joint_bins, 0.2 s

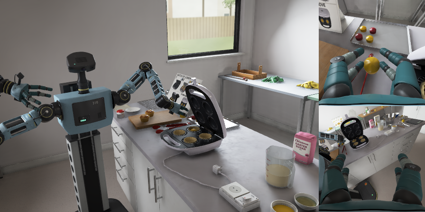R joints 23 73 43 119 -47 90 -84, 318 -269 406, 45 79 -41, 79 -57 -22, 112, tips 19 -66 131, 19 66 131, -19 66 131, -19 -66 131. L joints 25 128 -47 135 -125 88 40, 260 600 126, -8 84 -54, 100 10 0, 33, tips 19 25 131, 19 -25 131, -19 -26 131, -19 26 132. Torso joints 674. Base. Camera 1547 -449 700, -79 53 -30, 56 82 -5

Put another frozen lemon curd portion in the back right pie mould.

128 128 128 128 128 128 128 255 128 128 128 128 128 128 128 128 128 128 128 128 109 96 169 128 126 162 125 76 128 128 128 128 128 128 128 128 128 128 127 127 128 128 128 128
